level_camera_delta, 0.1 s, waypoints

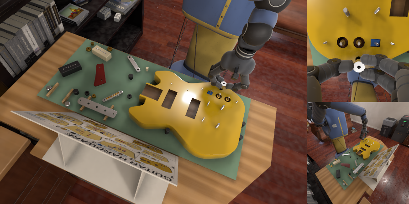R 327 641 485, 0 100 0, -90 -1 43, 11, tips 0 -19 159, 15 14 160, -15 15 159. Base. Camera 716, 6 85 52, 100 -8 0

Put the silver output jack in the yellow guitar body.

R499506499500500500489t500504498i500498499m500496498 B500500500
